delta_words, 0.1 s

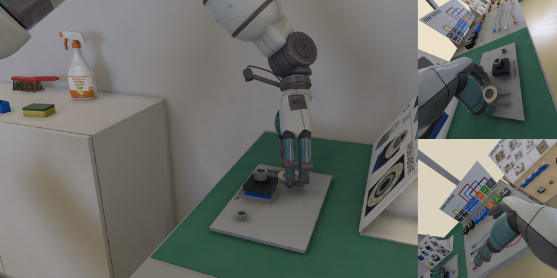R -281 125 79, 65 36 67, 56 36 -74, 119, tips 21 -14 152, 30 130 154, 6 130 155. L 162 369 743, 0 100 0, -3 0 100, 66, tips 21 -15 153, 33 -101 154, 9 -101 154. Camera 406, -1 37 93, 100 4 0

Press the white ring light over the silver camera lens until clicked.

L left 1 down 6 near 1 open 1t500500500i500500500m500500500
